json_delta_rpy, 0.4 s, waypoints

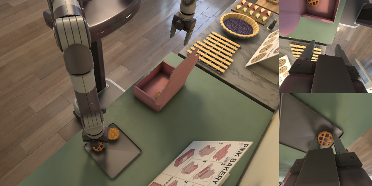R 424 -408 26, 0 1 -100, -78 -63 -1, 51. L 384 189 202, -1 0 -100, -100 -1 1, 70. Base. Camera 734 -599 876, -34 48 -81, 76 64 7

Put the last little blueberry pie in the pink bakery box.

{"right": {"position": {"x": 0.0, "y": 6.1, "z": 22.9}, "rotation": {"roll": 0.0, "pitch": 0.2, "yaw": 0.5}, "grip": 0.49}, "left": {"position": {"x": 0.3, "y": -0.3, "z": 0.0}}, "base": {"forward": 0.7, "left": 0.7, "turn_left": 0.0}}
